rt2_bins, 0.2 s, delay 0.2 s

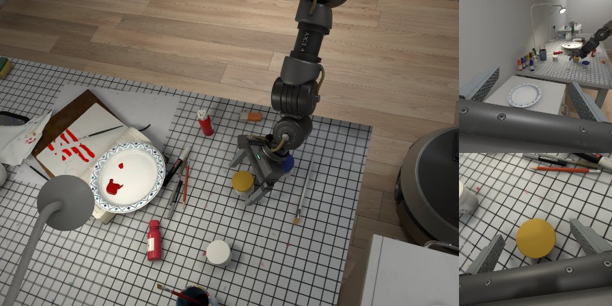R 455 -733 40, 43 -53 -73, -78 -63 0, 105. L 472 41 328, 41 -90 -10, -87 -36 -33, 110. Camera 798 -505 919, -41 -28 -87, -32 93 -15

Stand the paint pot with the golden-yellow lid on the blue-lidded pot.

0 129 128 128 129 128 128 138 128 128 128 128 128 128 0
